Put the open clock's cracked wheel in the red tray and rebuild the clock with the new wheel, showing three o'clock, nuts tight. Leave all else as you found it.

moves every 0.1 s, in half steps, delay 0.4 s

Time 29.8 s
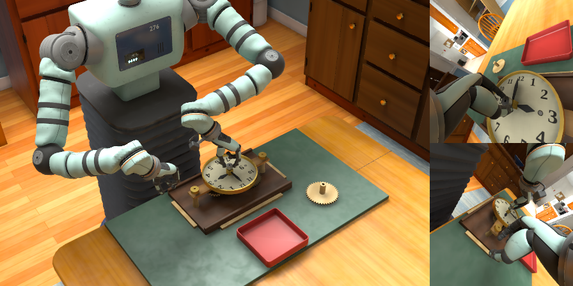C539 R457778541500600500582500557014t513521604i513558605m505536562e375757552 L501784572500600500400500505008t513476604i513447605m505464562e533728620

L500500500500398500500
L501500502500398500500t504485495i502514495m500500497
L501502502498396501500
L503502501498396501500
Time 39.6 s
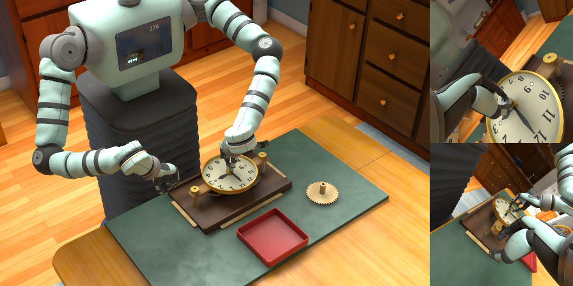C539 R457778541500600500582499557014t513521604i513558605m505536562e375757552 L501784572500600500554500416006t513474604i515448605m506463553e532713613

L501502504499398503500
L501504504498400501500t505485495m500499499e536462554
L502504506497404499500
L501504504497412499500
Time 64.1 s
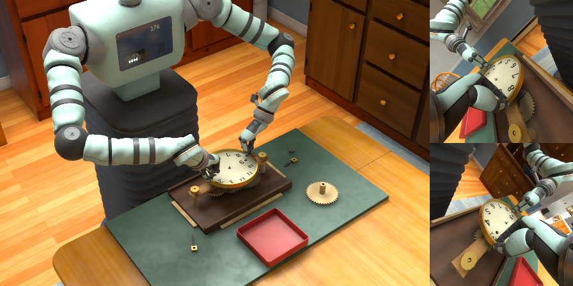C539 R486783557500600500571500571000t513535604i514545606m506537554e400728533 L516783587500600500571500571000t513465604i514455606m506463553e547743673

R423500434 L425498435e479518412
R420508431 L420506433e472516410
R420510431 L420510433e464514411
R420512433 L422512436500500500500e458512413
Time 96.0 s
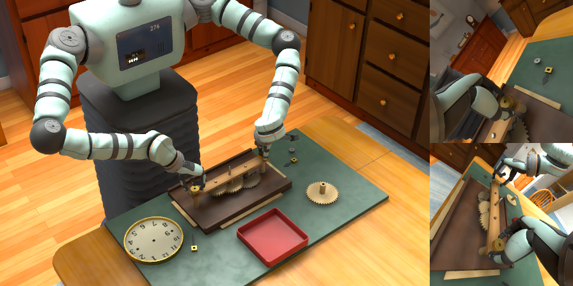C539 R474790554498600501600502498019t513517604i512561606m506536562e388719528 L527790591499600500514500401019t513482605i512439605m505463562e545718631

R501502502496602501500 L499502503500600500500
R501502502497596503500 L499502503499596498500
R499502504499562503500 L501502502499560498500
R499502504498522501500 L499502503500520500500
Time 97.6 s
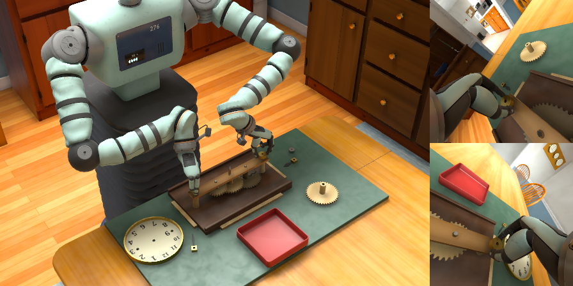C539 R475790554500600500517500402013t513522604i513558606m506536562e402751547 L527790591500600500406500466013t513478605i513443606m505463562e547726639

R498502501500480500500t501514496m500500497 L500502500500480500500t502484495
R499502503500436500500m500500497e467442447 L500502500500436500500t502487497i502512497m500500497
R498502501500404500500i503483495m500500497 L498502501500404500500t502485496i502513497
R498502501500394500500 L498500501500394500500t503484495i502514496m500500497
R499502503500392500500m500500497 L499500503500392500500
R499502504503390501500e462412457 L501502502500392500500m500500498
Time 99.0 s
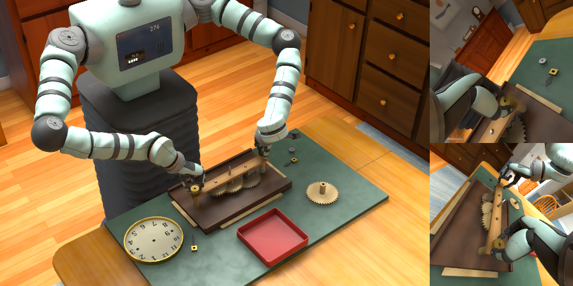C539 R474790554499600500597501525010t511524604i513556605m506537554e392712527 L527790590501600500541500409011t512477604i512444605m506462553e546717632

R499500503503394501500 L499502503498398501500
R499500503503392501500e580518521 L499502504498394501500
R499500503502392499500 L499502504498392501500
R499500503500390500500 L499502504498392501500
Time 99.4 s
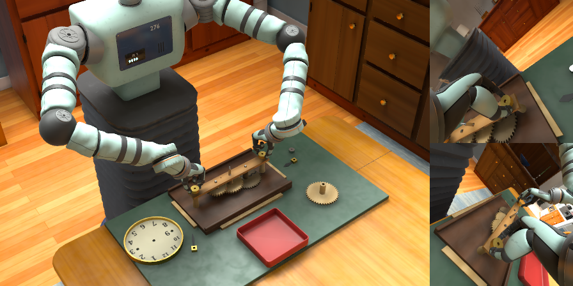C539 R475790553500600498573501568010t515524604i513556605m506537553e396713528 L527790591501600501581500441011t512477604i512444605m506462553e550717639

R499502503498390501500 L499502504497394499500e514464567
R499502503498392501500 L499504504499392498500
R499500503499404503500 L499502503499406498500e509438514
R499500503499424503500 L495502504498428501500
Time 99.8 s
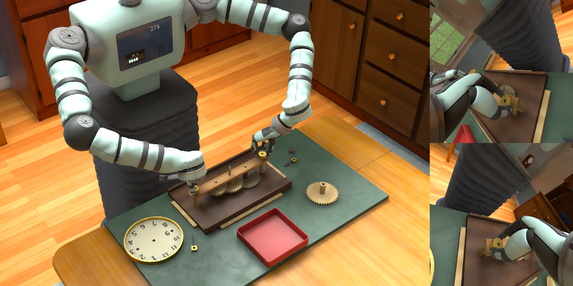C539 R475790553501600500501500600010t514524604i513556605m506537553e410720533 L527790590500600501598500518011t512477604i512444605m506462553e556716657

R499502503498436501500t499515495i502485495m500501499e533488519 L493502504498440501500e500518534
R499502503498434501500 L492502502498438501500e492566555
R497500503498418501500 L495502504500418500500e484586551
R497500503500402500500 L496502501499400498500
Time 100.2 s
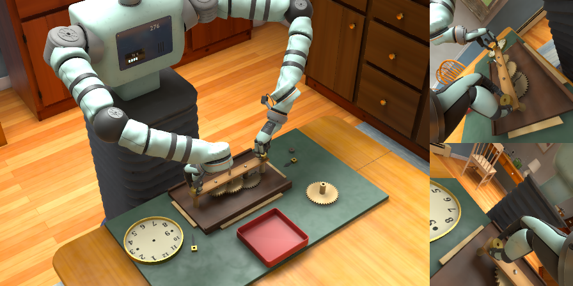C539 R475790553500600501429500571011t514523604i513555605m506537553e427720541 L528790591501600502556498583010t513476604i512444605m506462553e558707666

R499502503500394500500e508494506 L498502501497392497500
R499504503500392500500 L496500501497390499500
R497504503500392500500 L496502501499390498500
R497502503497398499500 L496502501501398497500e461578441
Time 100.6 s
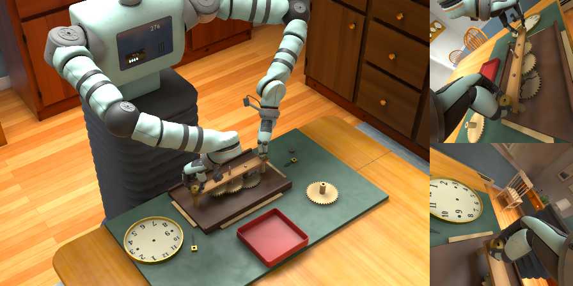C539 R475790554500600500403500523011t514523604i513555605m506538552e433719544 L527790591499600502506498600010t512476604i512444605m506462553e557718675

R499502503497438499500 L496500499501438497500
R499502503500478500500
R499502503500496500500 L498502501501498497500
L499502503
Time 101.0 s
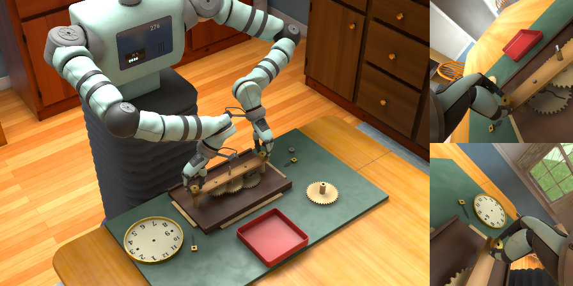C539 R475790554499600501417500444011t514523604i513555605m506538552e431721544 L527790591499600500430499572011t513476604i512444605m506462553e550736671

R497500503 L498498501t502486496
R497492503t499513497i503486496 L498490501
R496480501499502498500t498512497i502486496 L499476503t501489498i502511497
R494466502499514498500i502487496 L500454506500508500500t501491498i502509497
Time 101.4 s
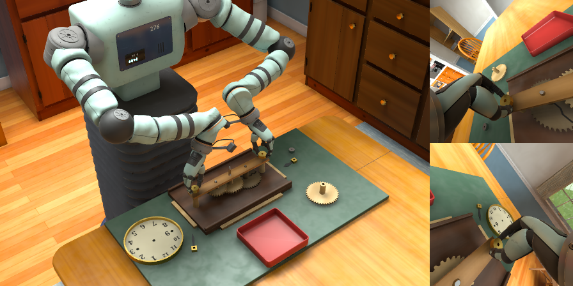C539 R475790554499600500436500423011t514523604i513555605m506538552e428723543 L527790591500600500413500550011t513477604i512444605m506462553e547743666

R490462501500530500500t500512497 L507444517500520500500t500495499i501505499
R483480499500556500500t502512497 L526474542503548501500m500500501
R477498499500580500500i502488497 L539512565503578501500t501494499i501506499
R475504501500590500500i501489497 L546538574500594500500t501493498i501508498
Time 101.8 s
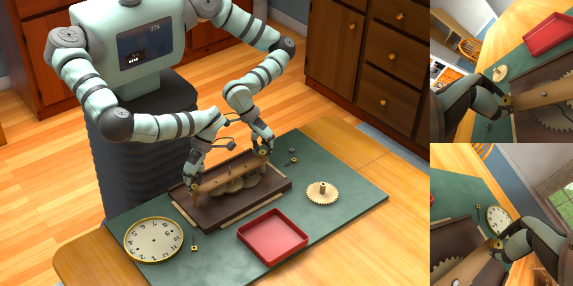C539 R475787554500600500435500424011t512523604i513555605m506538552e428721542 L527787591500600500413500550011t513477604i512444605m506462553e547742666

R473506500500592500500 L544554574498594501500t501491498i501509498
R472508498502590499500 L535568558498574501500t500490497i501510497
R470510497502590499500 L525578538497550499500t501489498i502511497m500500499
R472510496500590500500 L512580519500526500500t501489497
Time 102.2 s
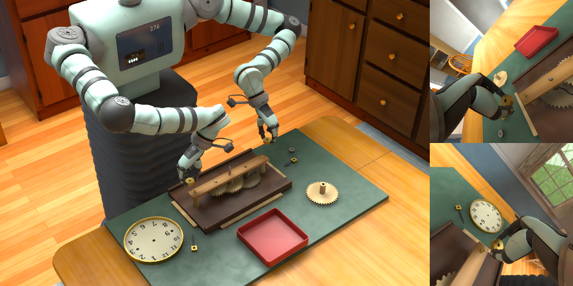C539 R471782554500600500410500456012t511522604i513555605m506538552e430712541 L533781599499600501436499577012t513478604i513444605m506462553e553728683

R472510498500590500500 L502574508500508500500e496530489
R471512501502590499500 L499554503i501511497
R471514501502590499500 L497534503
R471518501502588499500 L497518503
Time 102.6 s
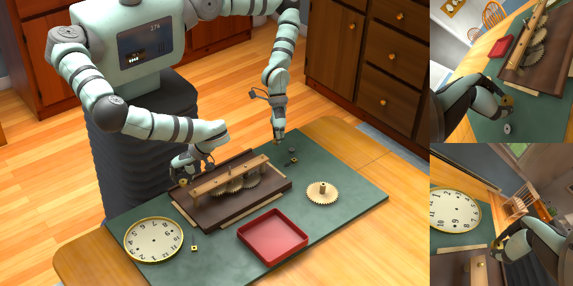C539 R466784554500600500403500525012t512522604i513555605m506538552e425711537 L541796612500600500488500599011t513477604i513444605m506462553e553716697

R473518500500588500500t503512497
R472518498500590500500
R472518498501590497500e406494487
R471518501501588497500
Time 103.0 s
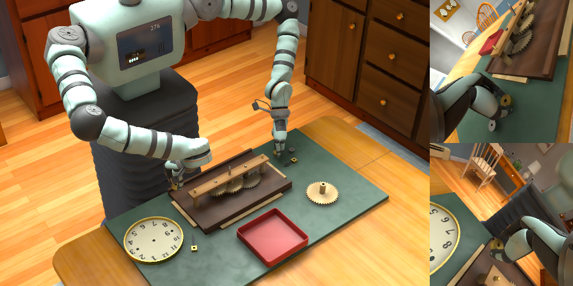C539 R460786553500600500442500582012t512522604i513555605m506538552e411712531 L542808613500600500491500600011t513477604i513444605m506462553e551723695

R471518501500588500500
R471518501500590500500
R473518502499588498500e434472504
R477526501499576498500
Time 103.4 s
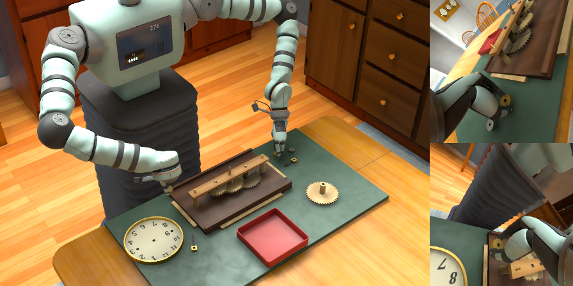C539 R454790553500600500509500600012t513522604i513555605m506538552e391714528 L541808613500600500491500600011t513477604i513444605m506462553e551724695

R482532502499564498500
R486540502499548498500e487508504
R493552504502522499500e488538508
R497556503500506500500e502540506
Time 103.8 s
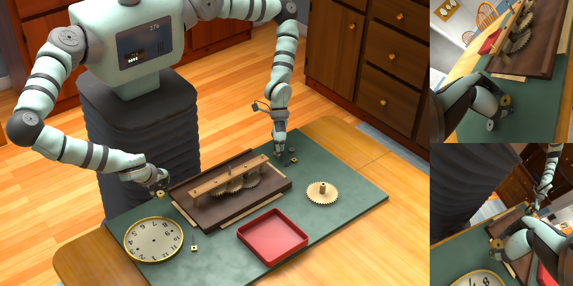C539 R448794553499600500570501571012t513522604i513555605m506538552e374711528 L541808613500600500491500600011t513477604i513444605m506462553e551724695

R497542499
R500524500
hold
hold
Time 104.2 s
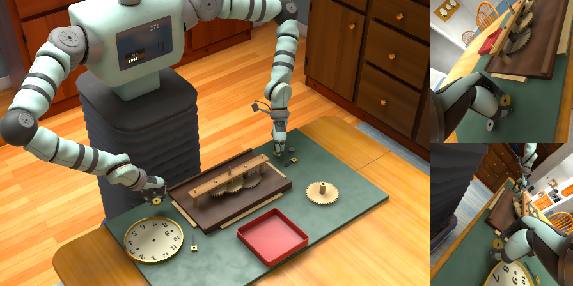C539 R446803553500600501590500543012t513522604i513555605m506538552e371714529 L541808613500600500491500600011t513477604i513444605m506462553e551724695

R498504501t500510498i501491498 Lt501491498i501509497
Rt500504499i501497499 Lt500497499i500504499
R498502501t500499500i500501500 Lt500501500i500499500
Rt500498500i500501500 Lt500501500i500499500
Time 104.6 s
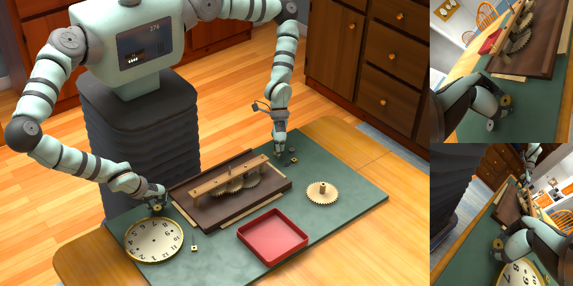C539 R446808553500600500591500542012t514522604i513555605m506538552e372718530 L541808613500600500491500600011t513477604i513444605m506462553e551724695

Rt500498500i500501500 Lt500502500i500498500
Rt500497500i500502500 Lt500502500i500498500
Rt500496500i500504500 Lt500503500i500497500
Rt500497500i500504500m500499501 Lt500503500m500501502
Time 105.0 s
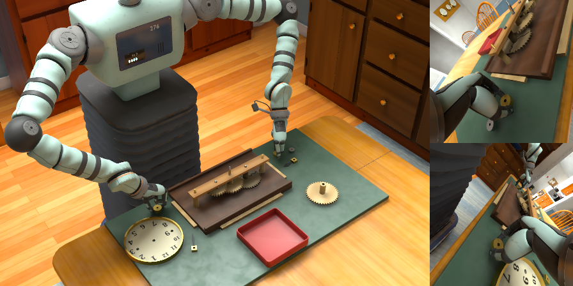C539 R446808553500600500591500542013t513522604i513557605m506538552e372718530 L541808613500600500491500600013t513478604i513443605m506462553e551724695

Rm500499505 Lm500501505
Rm500498506 Li500499500m500502506
Rm500499506 Lm500501506
Rm499500505 Lm500500505
R500500500 L498500501
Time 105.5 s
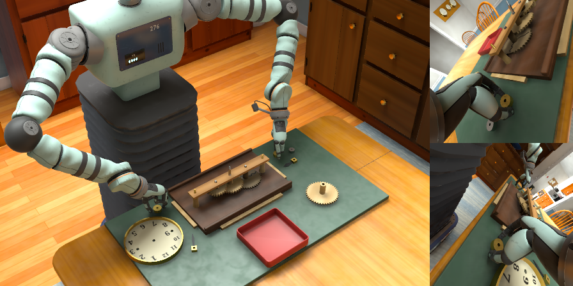C539 R446808553500600500591500542019t513518604i512560606m506538553e372718530 L541808613500600500491500600018t513481604i513440605m506462553e551724695

R501490502m500500502 L498490501
R499478503 L498476501
R498466501m500500501 L498466501
R498460501 L499460503
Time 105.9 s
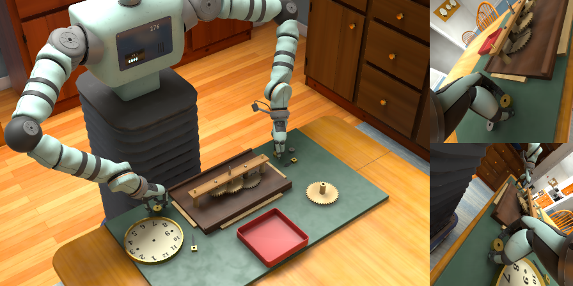C539 R446808553500600500591500542019t513517604i512562606m506536560e372718530 L541808613500600500491500600018t513482604i513439605m506464560e551724695

R499466503 L499464503
R499474503 L498474501
R499486503 L498488501
L498498501
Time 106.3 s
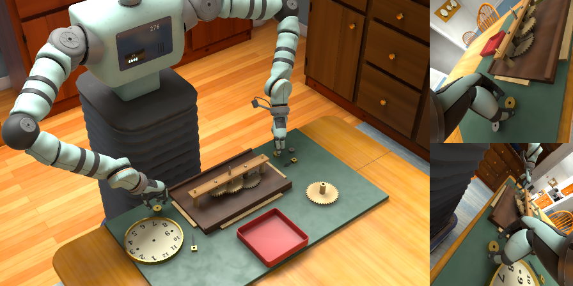C539 R446803553500600500591500542019t513517604i513562606m505536562e371715529 L541803613500600500491500600019t513482604i513439605m506464562e552720696

hold
hold
Rt499499500i500501500m500500501
Rt499494501i501507501m500501508
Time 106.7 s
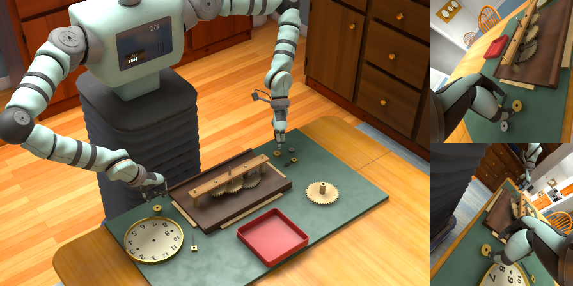C539 R446797553500600500591500542019t513517604i513562606m505536562e369710529 L541797613500600500491500600019t513482604i513439605m506464562e553715697

Rt499485502i502517501m499508526
Rt500477500i502521499m498532539
Rt501479498i504519498m499545534
Rm500540517
Rm500527503
Rt500497499m500513499
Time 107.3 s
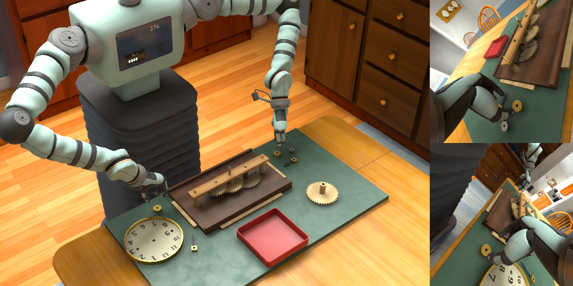C539 R446797553500600500591500542030t512511606i513570607m505537572e369710529 L541797613500600500491500600019t513482604i513439605m506464562e553715697

R498502501
Lt500501500i500499500m500500501
Rm500501500 Lt500506502i501492502m499499509
Lt500516502i503483502m498493526
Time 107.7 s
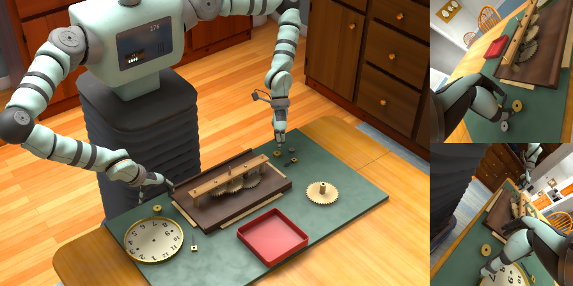C539 R446797553500600500591500542081t513491604i517588604m504583606e369710529 L541797613500600500491500600019t513482604i513439605m506464562e553715697

Lt500523500i504478500m499469539
Lt500521497i505481497m500449533
Lt500514497i505489497m501461517
Lm502473503
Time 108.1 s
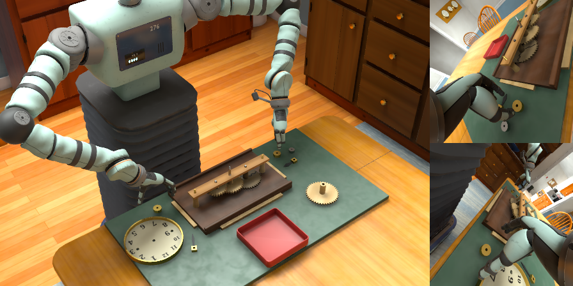C539 R446797553500600500591500542081t513489603i517588604m504589605e369710529 L541797613500600500491500600021t512484605i513436606m505464564e553715697

hold
hold
R501498502500502500500t500503501i500499501m500499500 L500498500500498500500t500499500i500501500m500499499
R510484505500508500500t500510501i500492501m500494500 L511486496500484500500t500494501i500510501m500506499
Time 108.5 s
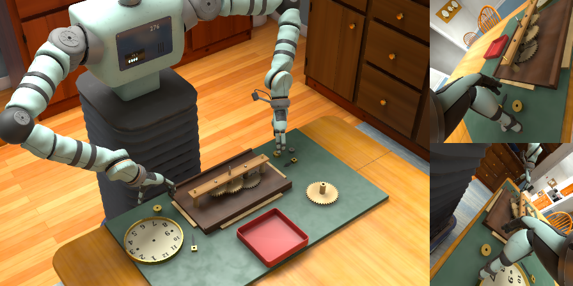C539 R446797553500600500591500542081t513489603i517589604m504590605e369710529 L541797613500600500491500600078t512508604i518413605m504421606e553715697

R524468511500518500500t500516501i500486501m500488500 L522474491500468500500t500489501i500515501m500512500
R548456521500536500500i501490500m500488500 L533460485500450500500t500485501i500514501m500513500
R570450529500552500500t499511500m500488500 L541452483500440500500t500487500i500513500m500513500
R585448530499562498500t499505500i500494499m500489500 L535458485500450500500t500488500i500512500m500512500
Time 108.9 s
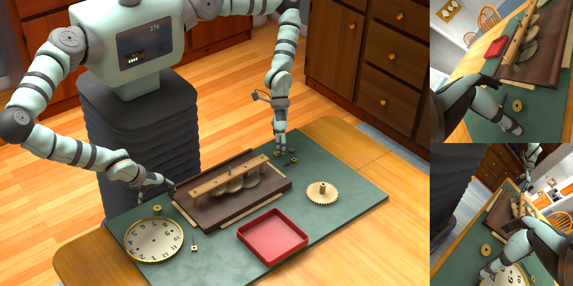C539 R446797553500600500591500542081t513490603i517589604m504589605e369710529 L541797613500600500491500600081t512510603i520412604m505411605e553715697

R591452530499568498500t500505500i500497500m500495500 L522472489499466498500t500487500i500511500m500512500
R596462533499572498500i500496500m500495500 L511488496499482498500t500489500i500505500m500511500
R599472536499574498500t500501500i500500499m500499500 Lt500496500i500504500m500505500
R600478538499574498500t500504500i500497500m500498500 Lt500497500m500504500
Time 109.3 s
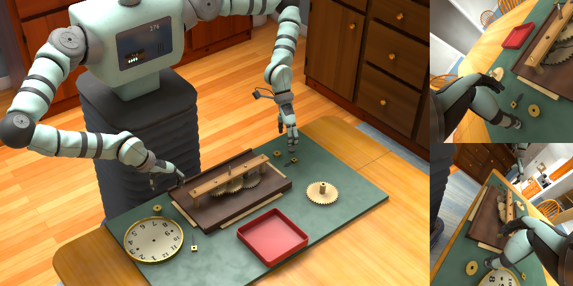C539 R456788557499600500598501518057t513506605i518575606m504576605e370716529 L549788610499600500457500590056t512496605i520429605m505425605e553715697

R598482539500572500500t500501500i500498500e651524547 L498500501500500500500m500501500
R595492535498570501500t500502500i500497500 Lt501494499i500504499m500503499
R583508533498564501500t500507500i500495500m500497500 Lt500499500i500501500m500501500
R549540522497538499500t500499500i500499500m500499500 Li500499500
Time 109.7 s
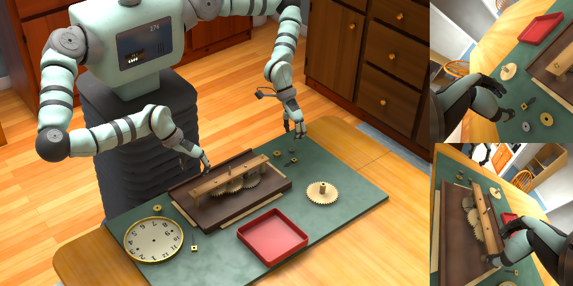C539 R478779564500600500593500464047t513510605i518571605m504569605e393729532 L552784608500600500443500582033t512484605i520438605m505438605e553715696

R514570510497514499500t500498500 Lt500501500
R499574503500502500500
R496562501e499512509
R496544501e501504504
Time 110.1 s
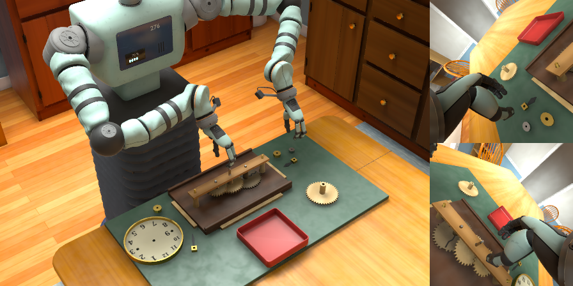C539 R499777571500600500562501422042t513513605i518567605m504568605e423735545 L552784608500600500443500582027t513480604i520442605m505440605e553715696

R498528501
R498514501
hold
hold
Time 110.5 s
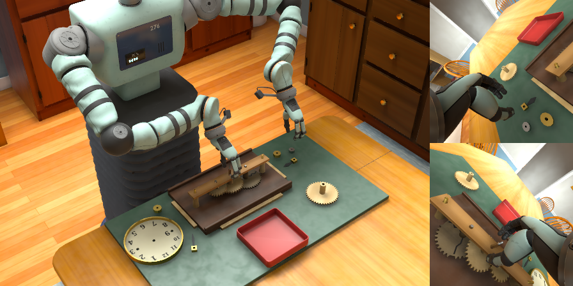C539 R501791572500600500557500418043t513512605i518567605m504567605e425741551 L552784608500600500443500582029t513481604i520440605m505440605e553715696

hold
hold
hold
Rt500506500i500494500m500494500
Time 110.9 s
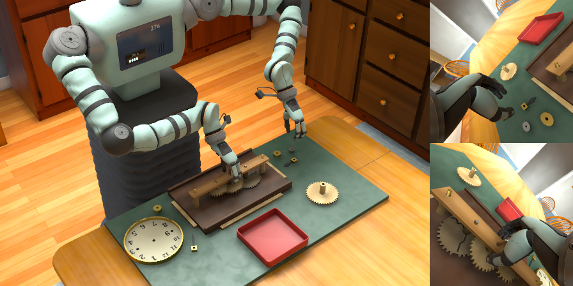C539 R501794572500600500557500418043t513511605i518567605m504567605e425742551 L552784608500600500443500582029t513481604i520440605m505440605e553715696

Rt500511500i500489500m500490500
Rt500505500i500497500m500499500
Rt500501500i500499500m500499500
Rt500503499i500497499m500498499
Rt501511498i500491499m500494499
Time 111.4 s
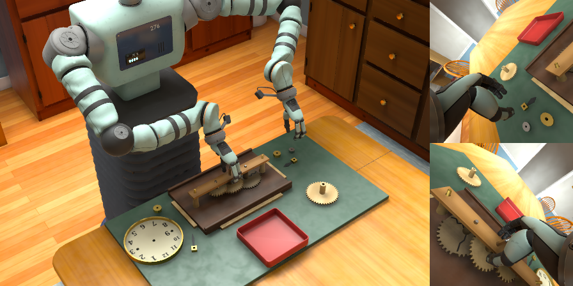C539 R501794572500600500557500418041t513512605i518566605m504566605e425741551 L552784608500600500443500582029t513481604i520440605m505440605e553715696

Rt501518495i499487497m500492498
Rt501518495i499488497
R498496501t502519495i499487497m500493498
R498486501
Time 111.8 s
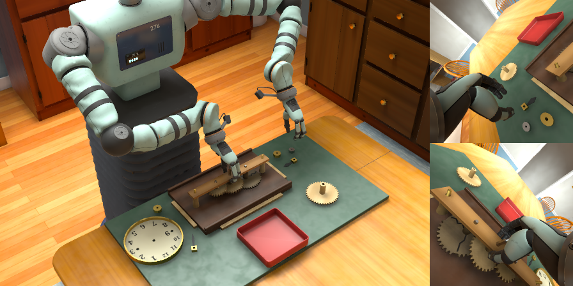C539 R501794572500600500557500418031t513518605i518561605m504562605e425741551 L552784608500600500443500582029t513481604i520440605m505440605e553715696

R498480501t502518495
R498476501
R496464501
R498446501
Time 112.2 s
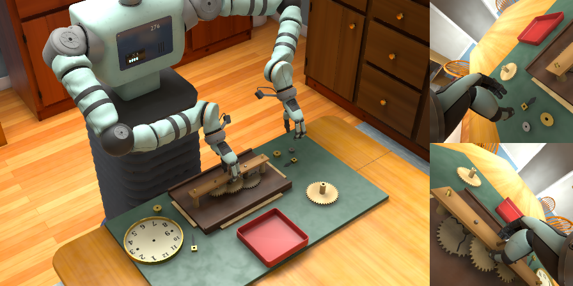C539 R501794572500600500557500418027t513520604i517559605m504560605e425741551 L552784608500600500443500582029t513481604i520440605m505440605e553715696

R495432497 L488500495
R490426495e504464480 L472498484
R469444480e484468469 L452494467
R441476460e449482457 L431490454
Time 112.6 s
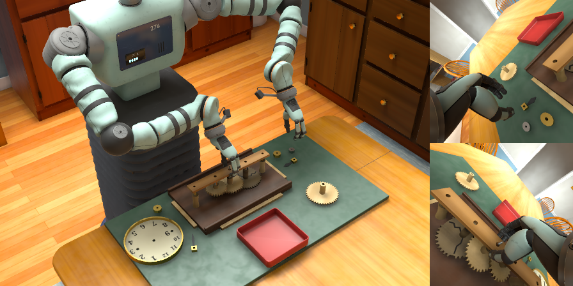C539 R501787572500600500558500418027t513520604i517559605m503559605e425740550 L552784608500600500443500582029t513481604i520440605m505440605e553715696

R420500445 L418488446
R413508441 L411488442
R413512441 L411488442e494546412
R415512443 L413486443e487540405
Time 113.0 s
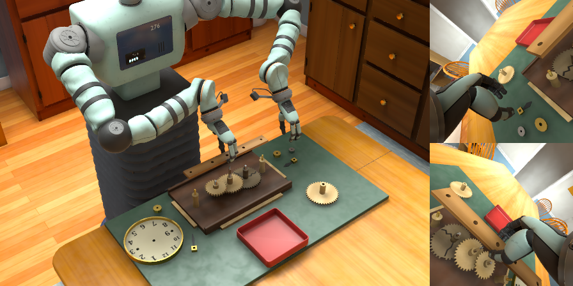C539 R498772570500600500558500418027t513520604i517559605m503559605e423734545 L547783604500600500443500582029t513481604i520440605m505440605e554719692

R418512444 L415486443e478540402
R415514443 L413488441e468536399
R415516443 L413492441e460532397
R416518445 L413496441e453528402
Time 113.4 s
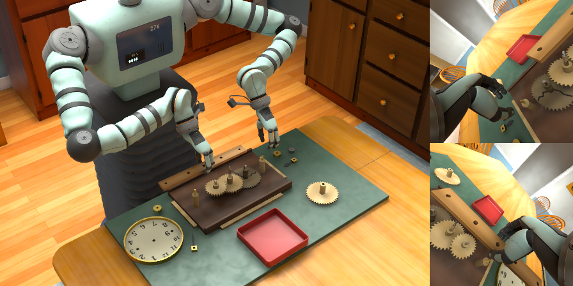C539 R480773557500600500558500418027t513520604i517559605m503559605e403734536 L528780591500600500443500582029t513481604i520440605m505440605e553731675

R418518444 L413502443e446524408
R418518444 L418510446e442520415
R420518445 L434532458e451520442
R423518449 L464564478e466520477
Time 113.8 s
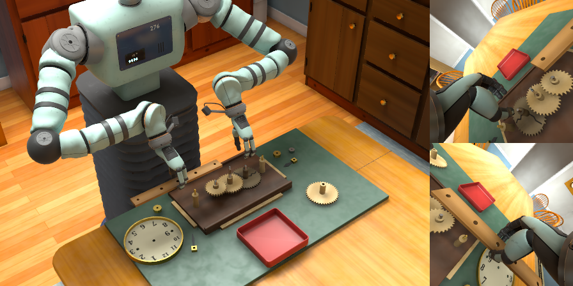C539 R461776544500600500558500418027t513520604i517559605m503559605e380730532 L509777578500600500443500582029t513481604i520440605m505440605e545740653

R437514459 L487574493e484518501
R458510473t500518495 L498564501e492514507
R476508484 L503550503e496508508
L503534503e499504504
